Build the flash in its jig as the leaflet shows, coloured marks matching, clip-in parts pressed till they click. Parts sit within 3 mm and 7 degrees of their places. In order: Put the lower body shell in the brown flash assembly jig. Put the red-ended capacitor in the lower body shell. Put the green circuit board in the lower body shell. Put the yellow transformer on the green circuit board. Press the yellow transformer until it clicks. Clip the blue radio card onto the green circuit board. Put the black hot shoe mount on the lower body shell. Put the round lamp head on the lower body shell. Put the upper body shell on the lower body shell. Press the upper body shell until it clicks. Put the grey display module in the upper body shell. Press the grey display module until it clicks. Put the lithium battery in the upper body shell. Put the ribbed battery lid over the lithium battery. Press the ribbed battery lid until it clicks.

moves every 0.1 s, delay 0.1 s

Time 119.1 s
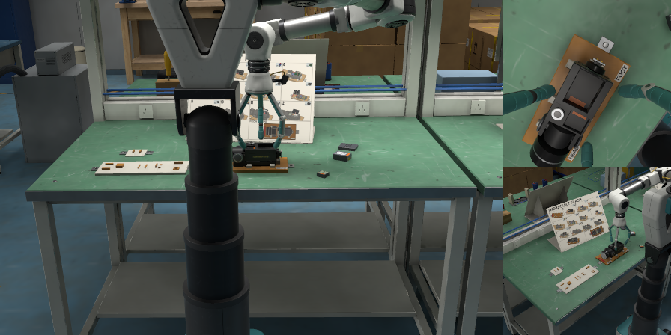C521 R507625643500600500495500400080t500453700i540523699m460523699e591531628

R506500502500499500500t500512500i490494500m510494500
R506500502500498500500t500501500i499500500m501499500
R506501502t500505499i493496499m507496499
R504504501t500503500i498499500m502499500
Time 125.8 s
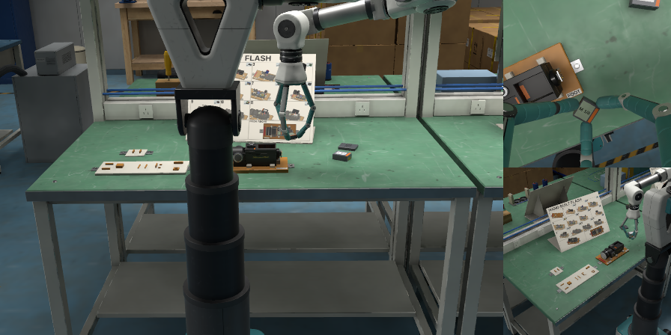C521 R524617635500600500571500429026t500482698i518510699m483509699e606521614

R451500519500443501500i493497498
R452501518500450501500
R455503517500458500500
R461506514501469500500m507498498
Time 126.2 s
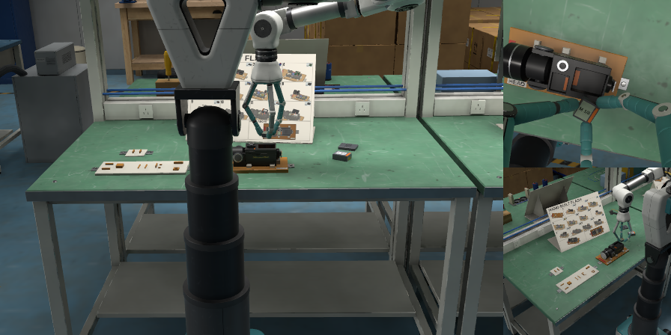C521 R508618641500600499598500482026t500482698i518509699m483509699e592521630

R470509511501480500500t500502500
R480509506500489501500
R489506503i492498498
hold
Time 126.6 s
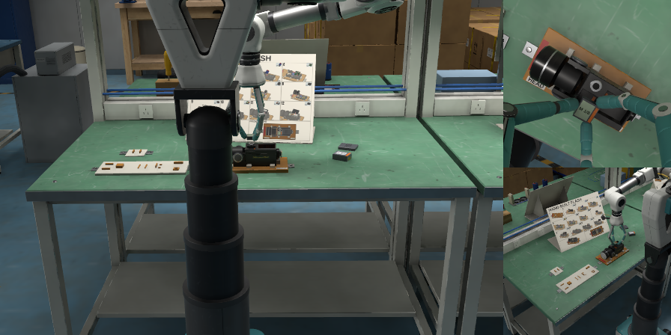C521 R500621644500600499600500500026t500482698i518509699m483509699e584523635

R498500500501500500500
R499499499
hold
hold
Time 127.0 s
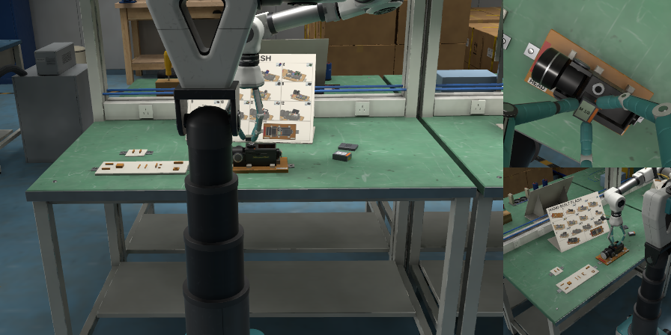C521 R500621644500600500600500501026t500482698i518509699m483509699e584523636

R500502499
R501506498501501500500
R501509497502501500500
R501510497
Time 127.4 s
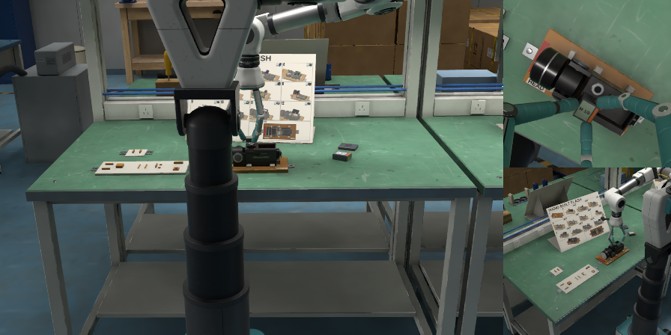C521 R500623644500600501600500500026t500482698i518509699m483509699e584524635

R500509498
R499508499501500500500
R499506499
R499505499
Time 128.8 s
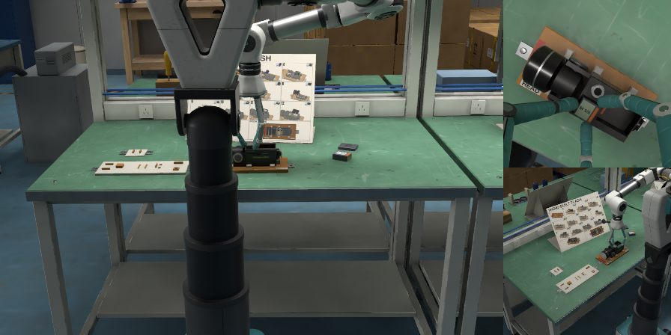C521 R500627643500600502600500500030t500480699i520510699m481510699e584527635

Rt500497500m498502500
Ri501501500m498502500
R499496499t500498501i501501500
R499490499
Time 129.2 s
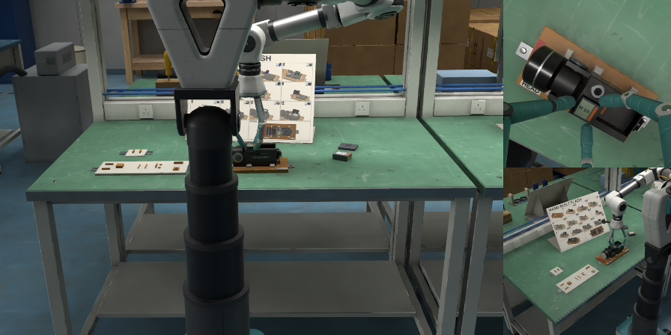C521 R500627643500600502600500500036t500476699i522512699m479512699e584526635

R499487500
Rt500499500i500501500
Rm500501500
hold
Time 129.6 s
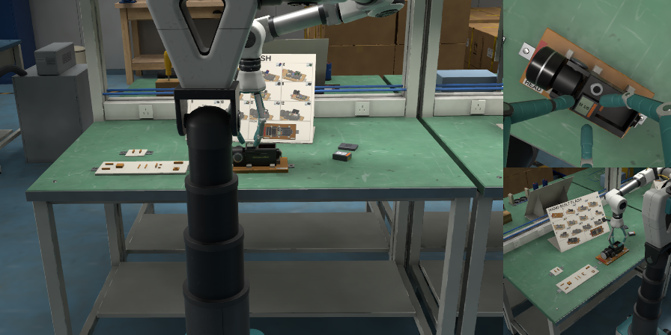C521 R500624644500600502600500500038t500475699i522513699m479513699e585525635

hold
R498499499499500500500t500506500i496497500m504497500
R498500499499501500500t500511500i491495500m509494500
R497501499498501500500t500512500i490494500m510494500
R497502499498502500500t500503499i496498499m503498499
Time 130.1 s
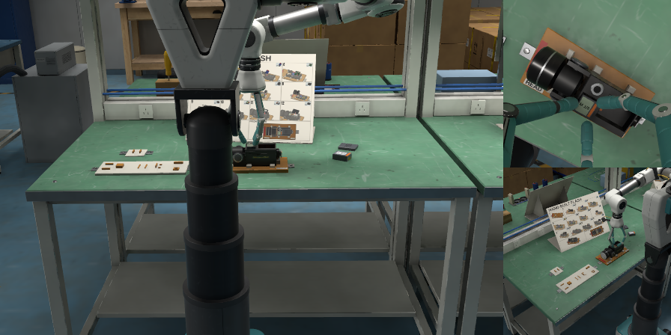C521 R500624643500600501600500499019t500485699i514508699m486508699e584525635

R498504499t500507498i491495497m508495497
R498507499t500499500i501500500m500501500
R499508499t500504500i497498500m504498500e501501499
R499508499t500504499i495497499m505497499
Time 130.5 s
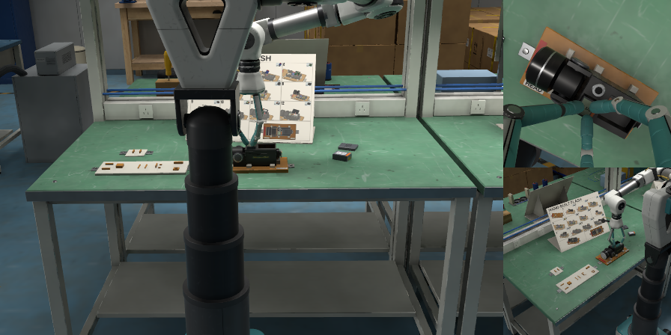C521 R500625643500600500600500498010t500488699i509506698m491506698e584526635

R499509499
R499510500t500504499
hold
hold
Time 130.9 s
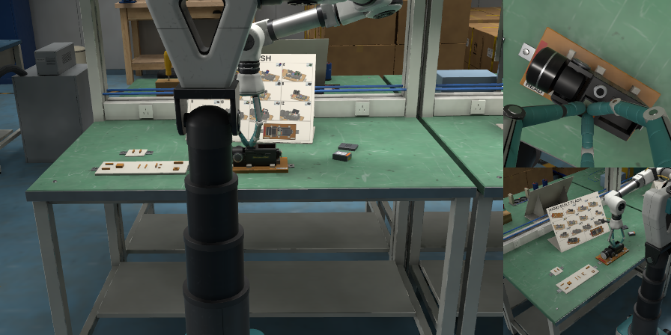C521 R499626643499600500600501498003t500491698i505504696m494504696e583526635

R501504499
R501501499
R501500499
hold
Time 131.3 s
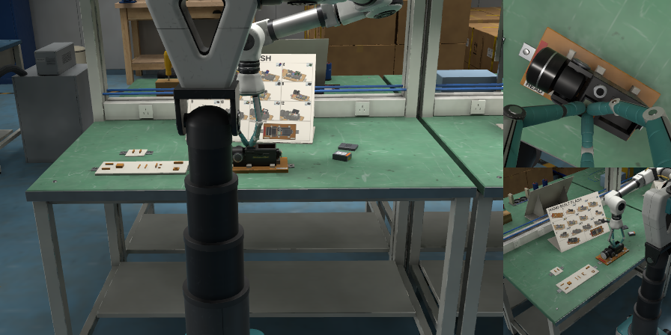C521 R500626643499600500600501498002t500491698i505503697m494503697e584526635

hold
R502490499t500502499i500501500m501500500
R507479501500501500500t500497500i504503501m496502501
R524468505500504500500t500486501i514509502m486508502
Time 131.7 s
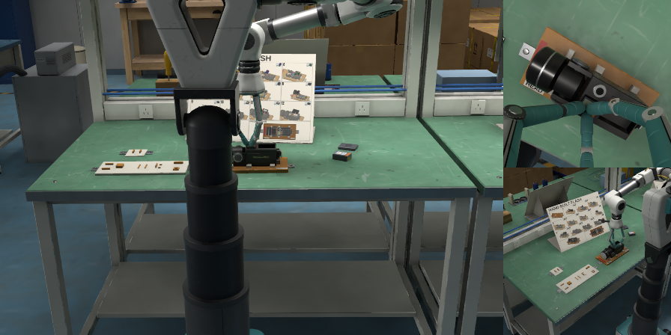C521 R501622644499600500600501497006t500489698i508505697m492504697e585525635

R543465508500508500500t500477502i522513502m478513502
R563475512500513500500t500480501i519511502m481512502
R575487514500516500500
R581498516500518500500i504502500m496502500e546490440
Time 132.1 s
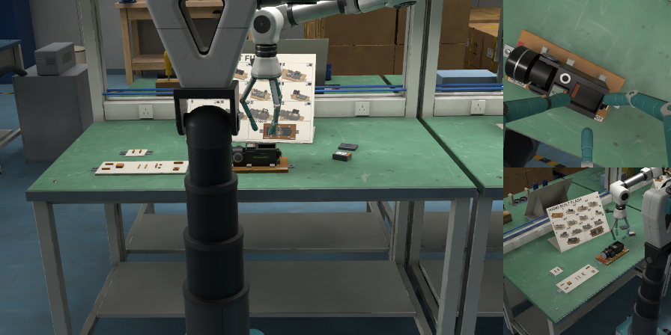C521 R518615648499600500599501486054t500466699i528517700m472517700e600518622

R583502517500520499500e539492442
R582504517500520499500e533493445
R581507517500520499500e527497449
R575513515500518499500e520500458
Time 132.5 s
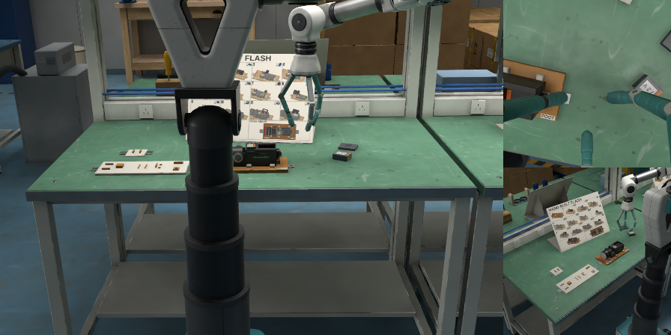C521 R549617656499600500592501461056t500466699i530517699m470517699e612516604

R567522514500516499500e514503468
R550531510500512500500
R534537507500509499500
R518535503
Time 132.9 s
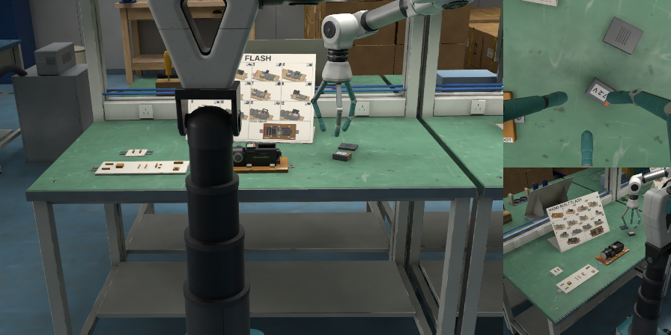C521 R564626660499600499586501449056t500466699i530517699m470517699e616518597

R508529501501503499500
R502518500
hold
hold
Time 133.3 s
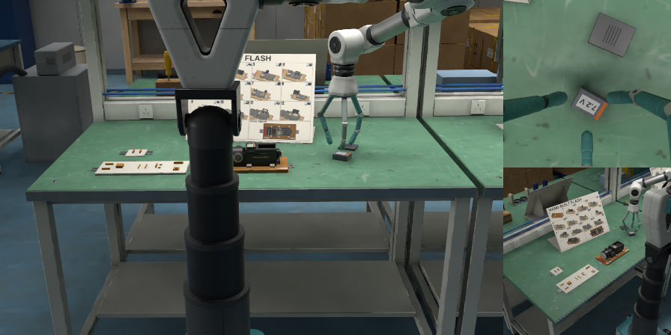C521 R567634661500600500585500447056t500466699i530517699m470517699e615521598

hold
hold
R498504498
R498510498
R498515498
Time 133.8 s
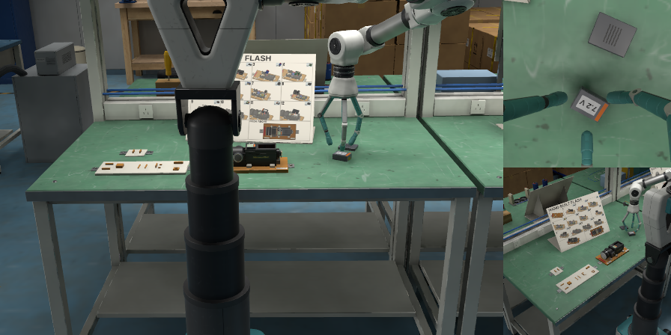C521 R567634661500600500585500447056t500466699i530517699m470517699e615521598

R498516499
R498514499
R498511498
hold
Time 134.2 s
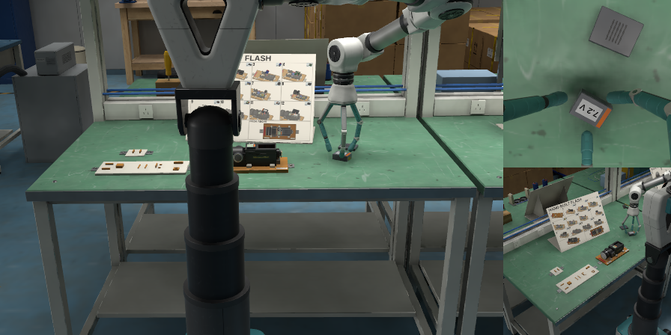C521 R566640660500600500585500447056t500466699i530517699m470517699e614523599

hold
hold
hold
Rt500505500i495497500m505497500
Rt500511500i491494500m510495500
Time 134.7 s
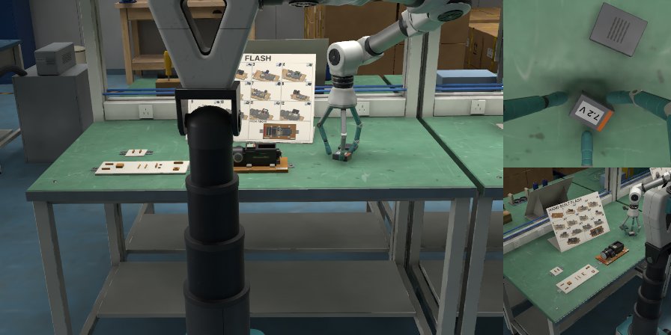C521 R566641660500600500585500447050t500469699i527516699m473515699e614524599

Rt500512500i490494500m510494500
Rt500502500i497499500m503499500
Rt500503499i493497498m506497498
Rt500505498i490495497m509495497
R499493499m509495497
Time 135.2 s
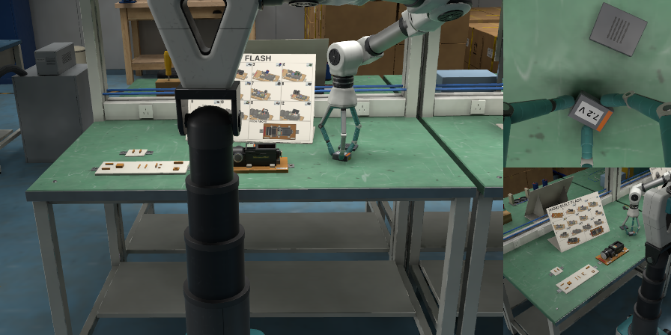C521 R566641660500600500585500447037t500476699i522512699m479512699e614524599

R499482499t500507498i489494497m511495497
R497467499500509500500
R492453499500525500500e506482491
R484448497499541499500
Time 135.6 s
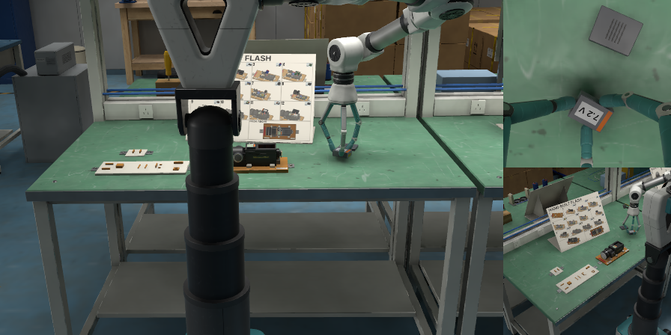C521 R566635660500600500582501443035t500477698i522512699m479512699e615521597

R475451495499553499500t500506499i489495497
R466462492499558499500
R460473491500561500500
R457483490500562500500
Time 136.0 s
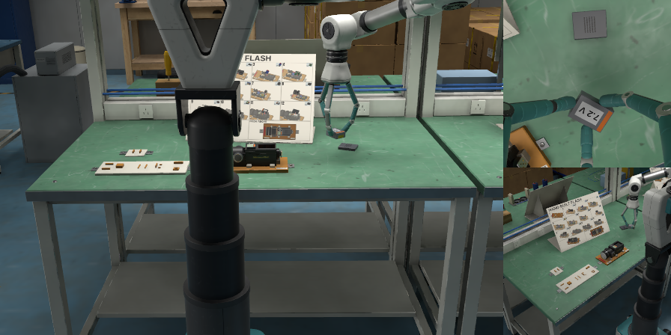C521 R558620659500600500537500407035t500478699i522512699m479512699e615517598

R456491490500563500500e492502518
R455496490499563500500e489503523
R455498490499564499500
R454498489499564499500
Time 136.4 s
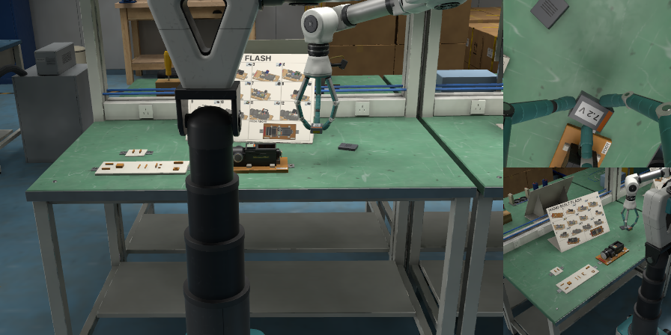C521 R544617655500600500467500406035t500478699i522512699m479512699e611518606

R453499489500563500500
R453499489500561500500
R452500489500557500500
R454501489500551500500e479511527
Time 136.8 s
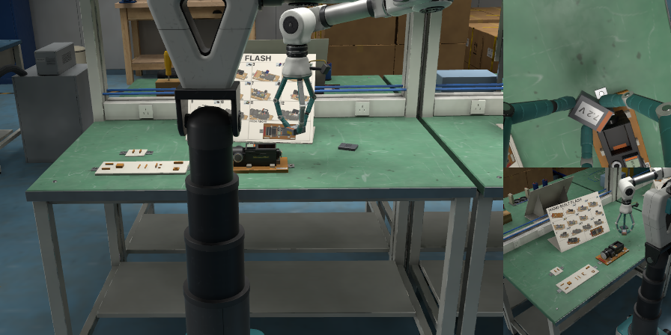C521 R529617651500600499413500450035t500478699i522512699m479512699e605522615

R456502490500543500500i488496497m511495497
R462505492500532500500
R470509493500521500500
R480509495500511500500
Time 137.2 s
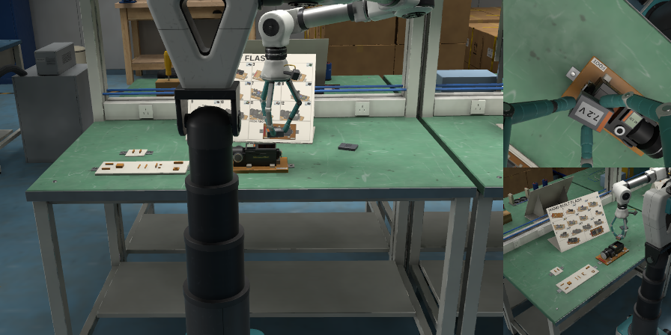C521 R516619647500600499400500495035t500478699i521512699m479512699e597526623

R489506496
R495502498501502500500
R498499499i488495497m512496497
hold
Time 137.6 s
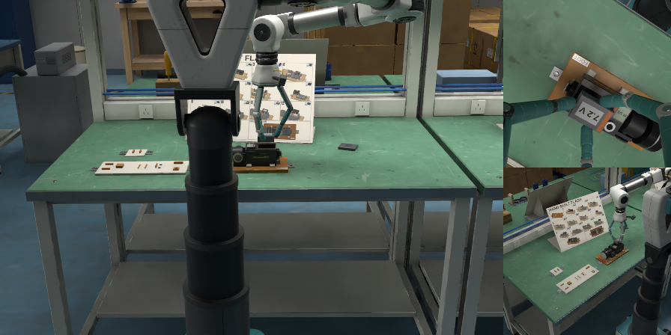C521 R512621646500600500400500502035t500478699i521512699m479512699e595528625

hold
R500502499
R500506499
R500510498499499500500
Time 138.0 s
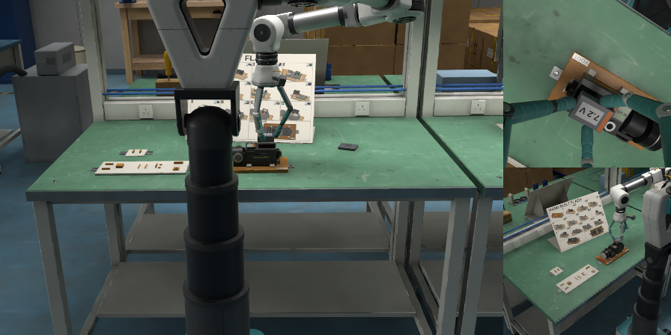C521 R512622646500600500400500502035t500478699i521512699m479512699e595528625

R500511498
R499510498
R499508499
R499505499
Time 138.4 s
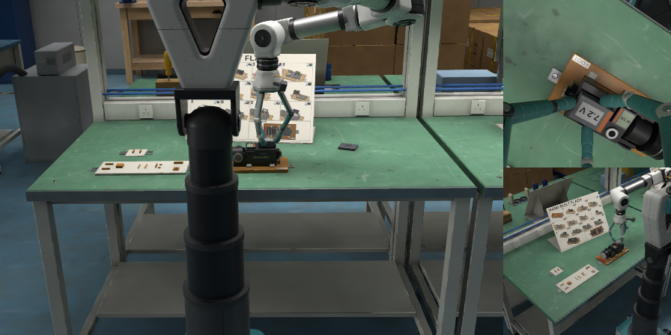C521 R512626646500600499400500501035t500478699i521512699m479512699e595530624

R499504499
hold
hold
hold
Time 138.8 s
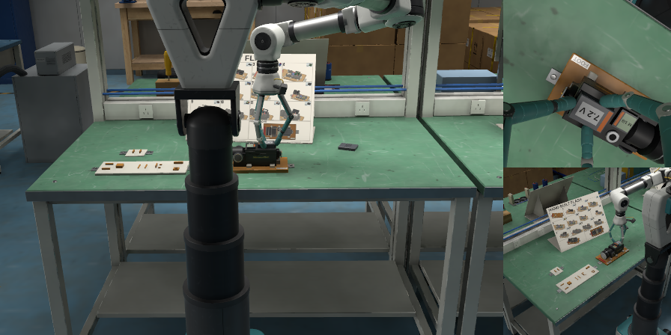C521 R512627646500600499400500501035t500478699i521513699m479512699e595531624

Rt500504499i490497497m509497498
Rt500501499i497499499m503499499
Rt500499500i501500500m499500500
Rt500499500i501501500m499501500
Rt500498500i501501500m498501500
Rt500497500i502501500
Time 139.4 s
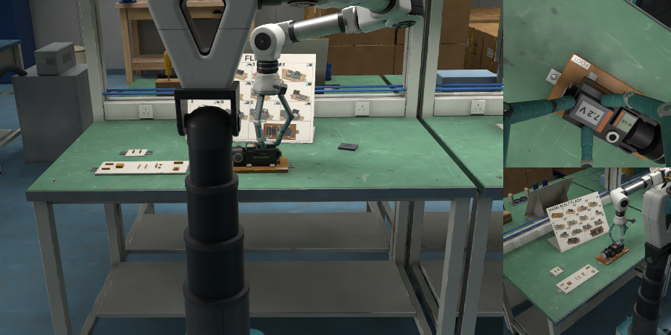C521 R512627646500600499400500501038t500476699i523513699m478513699e595531624

Rt500494500i505503500m495503500
Rt500492501i505503500m494504500
hold
hold
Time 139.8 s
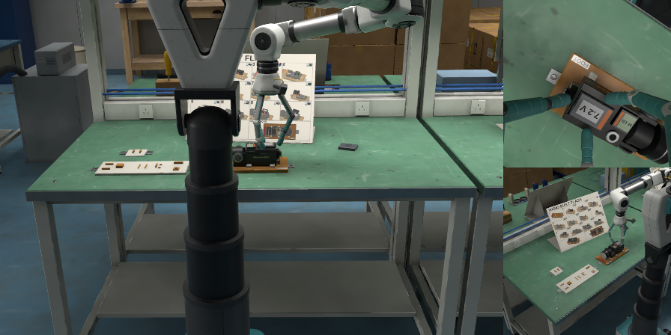C521 R513627646500600499400500501052t500468699i528516699m472516699e595531624

R499498499t500499500
R500489500
R503477501
R514462507501502499500
R527454514501504499500
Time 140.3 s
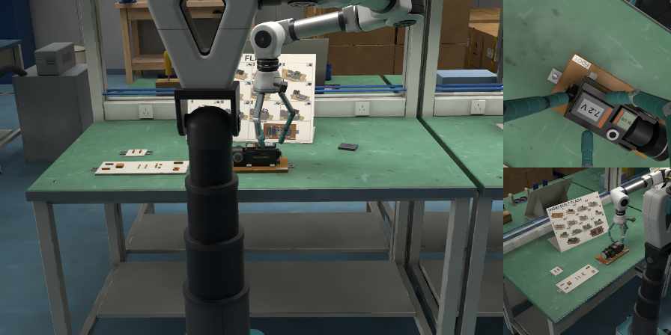C521 R513623646500600499400500501054t500467699i529517699m471517699e596528623

R546463524500507499500e529472471
R560478531500509500500
R570494536500511500500
R573502538500512500500
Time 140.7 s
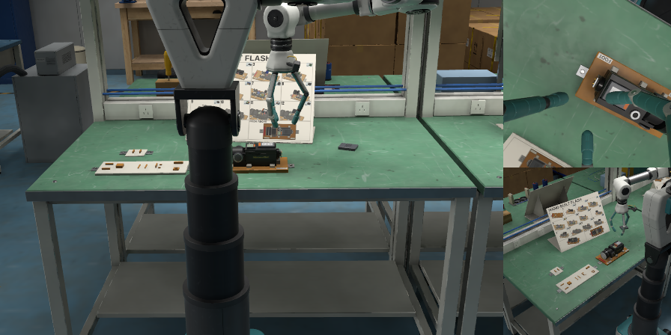C521 R528612655501600500400501509054t500467699i529517699m471517699e606521614

R573505538500513500500
R573507538501514500500
R573509537501514499500
R572513536501513499500
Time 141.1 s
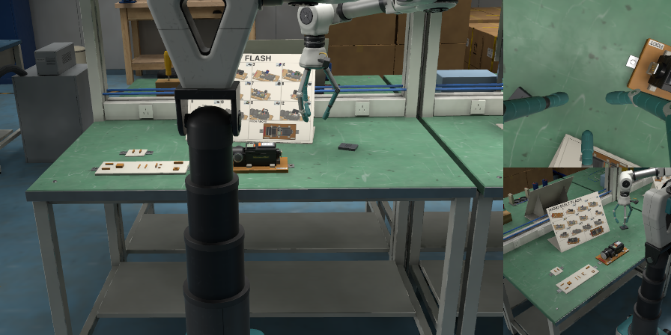C521 R552614669500600499403500524054t500467699i529517699m471517699e611520606

R564522532501512499500e501504497
R553532527501510499500
R537539519501508499500
R523541512501506499500
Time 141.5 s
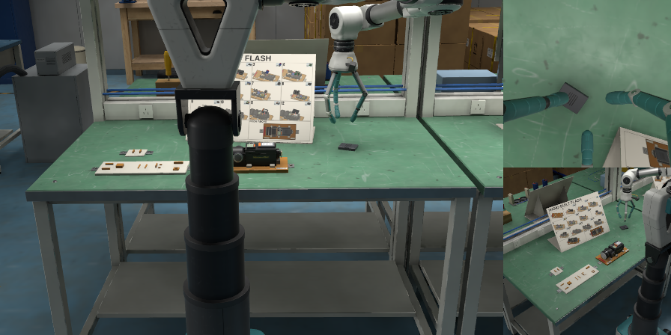C521 R574624682500600499407500538054t500467699i529517699m471517699e611523606

R511537505
R504529502
R501518500
hold
